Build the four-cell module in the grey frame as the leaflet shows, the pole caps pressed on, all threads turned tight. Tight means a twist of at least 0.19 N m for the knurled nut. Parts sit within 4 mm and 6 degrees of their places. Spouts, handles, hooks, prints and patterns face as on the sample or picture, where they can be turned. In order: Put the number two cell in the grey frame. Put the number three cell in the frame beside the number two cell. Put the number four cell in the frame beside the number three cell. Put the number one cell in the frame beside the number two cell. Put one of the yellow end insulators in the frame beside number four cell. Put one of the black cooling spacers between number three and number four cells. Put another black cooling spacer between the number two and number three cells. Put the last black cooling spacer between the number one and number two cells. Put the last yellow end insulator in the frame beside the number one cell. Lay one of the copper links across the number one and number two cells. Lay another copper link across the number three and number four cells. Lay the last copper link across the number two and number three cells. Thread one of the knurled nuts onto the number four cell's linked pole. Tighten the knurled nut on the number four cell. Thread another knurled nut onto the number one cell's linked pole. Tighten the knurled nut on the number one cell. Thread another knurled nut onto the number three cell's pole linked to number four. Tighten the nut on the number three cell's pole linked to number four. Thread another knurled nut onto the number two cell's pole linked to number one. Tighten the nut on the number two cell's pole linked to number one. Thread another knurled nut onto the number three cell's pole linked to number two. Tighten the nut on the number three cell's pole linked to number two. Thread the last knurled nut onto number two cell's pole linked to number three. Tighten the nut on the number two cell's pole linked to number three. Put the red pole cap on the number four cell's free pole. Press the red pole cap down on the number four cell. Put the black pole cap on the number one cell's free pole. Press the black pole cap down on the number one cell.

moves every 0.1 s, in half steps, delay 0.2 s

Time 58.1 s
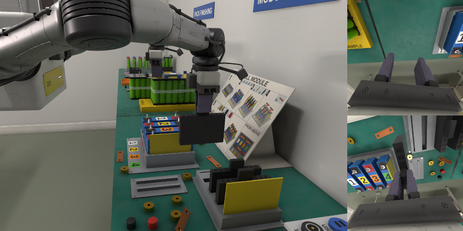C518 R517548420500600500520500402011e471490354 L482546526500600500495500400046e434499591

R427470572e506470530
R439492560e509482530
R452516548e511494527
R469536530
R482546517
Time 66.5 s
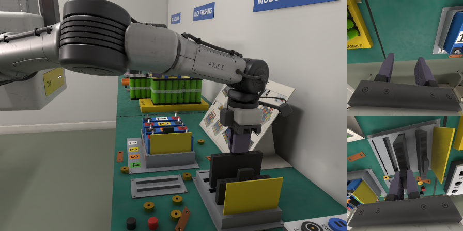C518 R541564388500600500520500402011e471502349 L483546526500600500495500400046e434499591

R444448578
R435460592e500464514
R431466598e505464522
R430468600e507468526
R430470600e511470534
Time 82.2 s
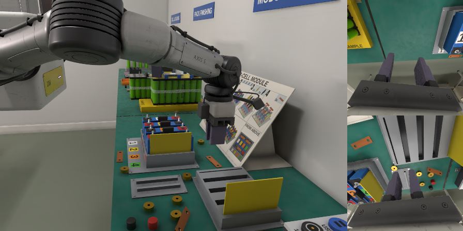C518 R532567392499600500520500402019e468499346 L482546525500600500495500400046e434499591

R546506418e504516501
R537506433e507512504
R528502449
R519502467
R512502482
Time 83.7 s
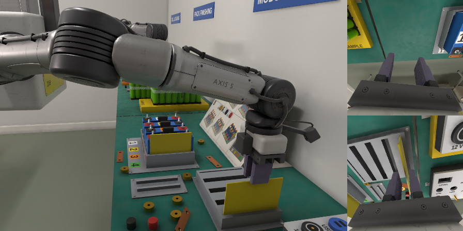C518 R546575365500600500520500402019e470508346 L482546526500600500495500400046e434499591

hold
R500502500
R500500500500500500481
hold
hold
hold
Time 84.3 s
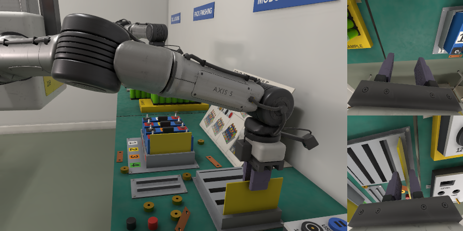C518 R546577365500600500520500402019e470509346 L482546526500600500495500400046e434499591

hold
hold
hold
hold
R500486500
R500470500
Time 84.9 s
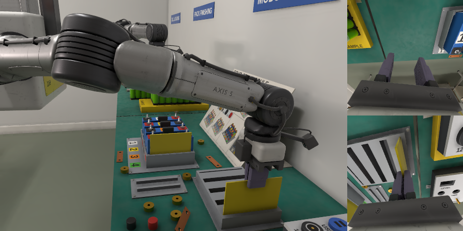C518 R546577365500600500520500402002e470509346 L482546526500600500495500400046e434499591

R500460500e496474499
R502456501
R499444504
R494434513
R484428532
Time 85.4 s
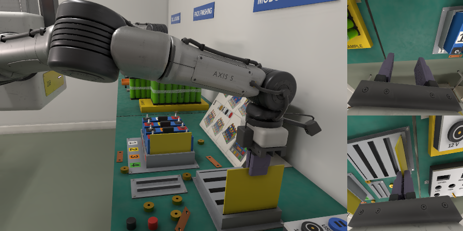C518 R546566366500600500520500402002e469503346 L482546526500600500495500400046e434499591

R473432556
R458448582e488462500
R448466602e494464506
R443476613e500470512
R442480615e506472520
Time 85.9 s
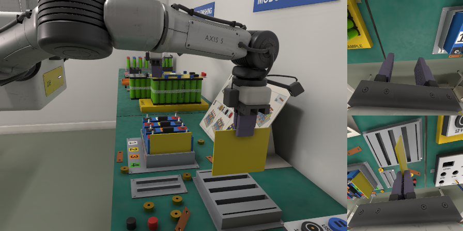C518 R537551383500600499520499402002e466494345 L482546525500600500495500400046e434499591

R442484615e510474528
R442484618e515474536
R442484618e519474544
R443482616e520472549
R442482615e522472557
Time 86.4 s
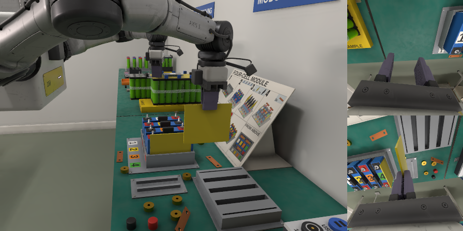C518 R522546414500600499520499402002e469486353 L482546525500600500495500400046e434499591

R441484616e522472565
R442484615e522472572
R443482616e521472578
R443482616e516472585
R443484613e513474590
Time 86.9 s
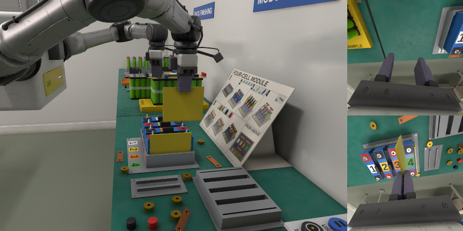C518 R506542445500600500520500402002e475479372 L482546526500600500495500400046e434499591

R443486609e510478590
R447494604e509484589
R455514587e508498579
R465534568e509510566
R480548542e511518545
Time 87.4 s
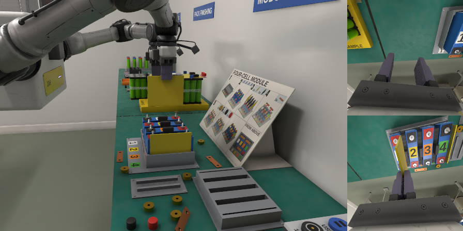C518 R492540474500600499520500402002e478474396 L482546526500600500495500400046e434499591

R490550522
R496540509
R498524503
R500512500
hold
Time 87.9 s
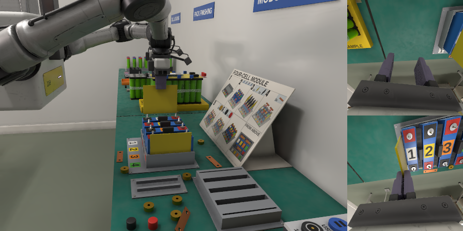C518 R489551480500600500520500402002e481479404 L482546526500600500495500400046e434499591

hold
R501498498
hold
hold
R502512501
R502524501
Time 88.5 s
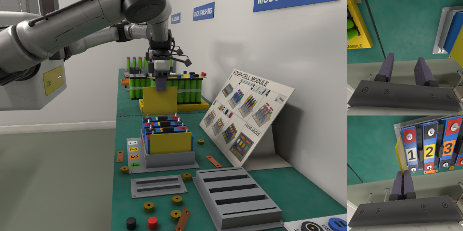C518 R489552480500600500520500402002e481479403 L482546525500600500495500400046e434499591

R502538501
R500546500
R498546499e507520507
R501540498e506516506
R501530498e505514508
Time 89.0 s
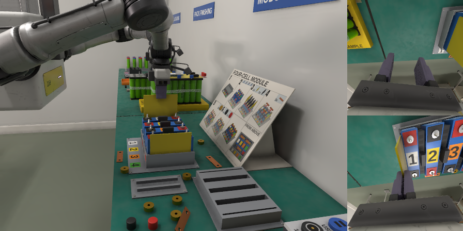C518 R489562480500600500520500402002e483484405 L482546526500600500495500400046e434499591

R500524500e504512505
R500530500e506516506
R500540500e507522507
R499540502e506522509
R500536500e506520506
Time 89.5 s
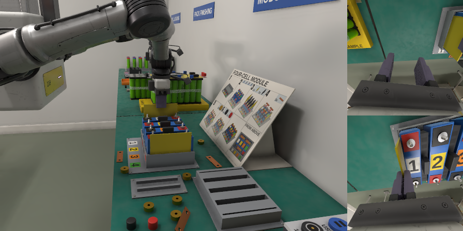C518 R489571480500600500520500402002e484489407 L482546526500600500495500400046e434499591

R500526500e504514505
R500516500502500501510e502508504
R500508500e502504501
Re500500500
hold
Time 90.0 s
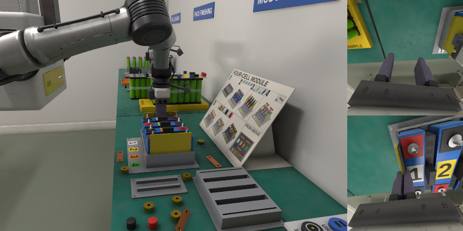C518 R489577480499600500520501402002e485492408 L482546526500600500495500400046e434499591

hold
hold
hold
hold
R500480500
R501460498500498500520
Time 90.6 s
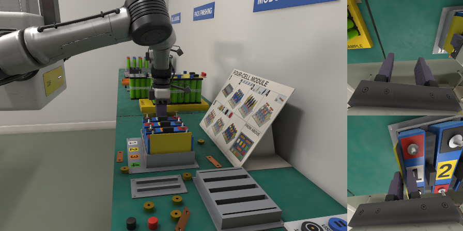C518 R489577480499600501520501402012e485492408 L482546526500600500495500400046e434499591

R506436494498494499500
R515424488500486500500
R528434475500472500500
R542456461500456500500
R562486442500436500500e503514445
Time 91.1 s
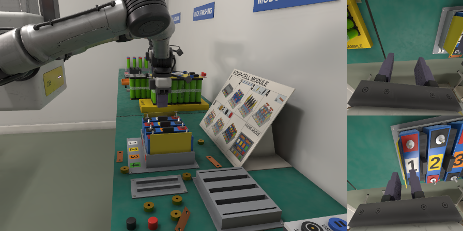C518 R492561477499600500531501405032e483485402 L482546526500600500495500400046e434499591

R578512429500420500500e506532439
R586530423500410500500e507546438
R589536419501406498500e505548441
R590538418501404498500
R590540418499404497500
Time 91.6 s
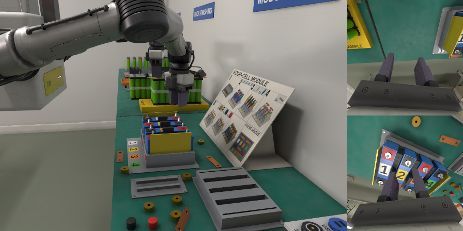C518 R510563461499600500582501443032e485494386 L482546525500600500495500400046e434499591

R585548422499410497500
R576558431498418499500e503550481
R557572449500436500500e504550493
R538578467501458498500e504546501
R521572483499476497500
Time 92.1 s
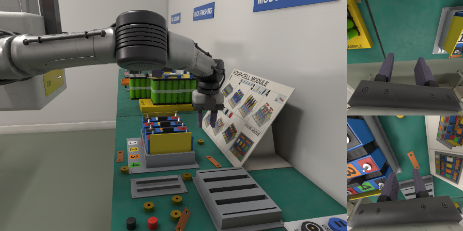C518 R532576440499600500598501520032e485508378 L482546525500600500495500400046e434499591

R509558494
R503542499500496500500
R502526501
hold
R500502500
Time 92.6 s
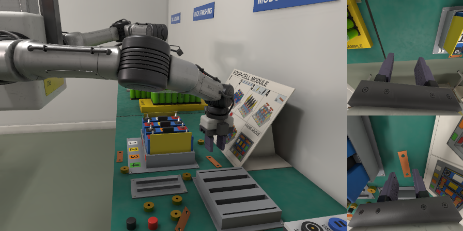C518 R536592436499600500593500536032e486517379 L482546526500600500495500400046e434499591

hold
hold
R500518500
R500536500
R497542501
R499536502
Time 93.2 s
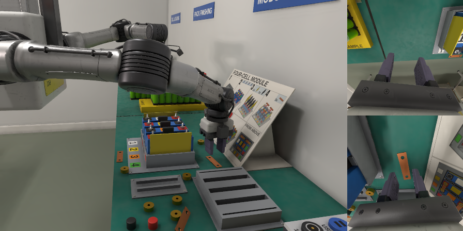C518 R536595436500600500593500535032e486520380 L483546525500600500495500400046e434499591

R500528500
R501516498
R500508500
hold
hold
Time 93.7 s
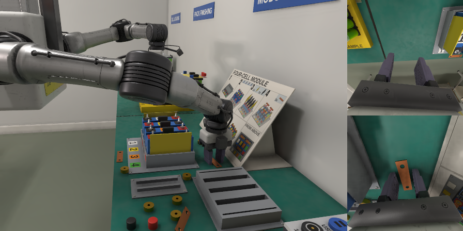C518 R536603436500600500594500535032e486523381 L482546526500600500495500400046e434499591

R500502500500500500478
hold
hold
hold
hold
hold
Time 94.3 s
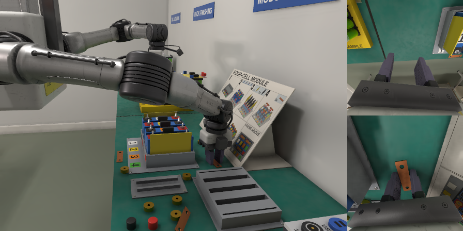C518 R536603436500600500594500535019e486523381 L483546526500600500495500400046e434499591

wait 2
R500484500e502484501
R497464501
R498434503
R494414506500502500500
R480402523500504500500e497442493
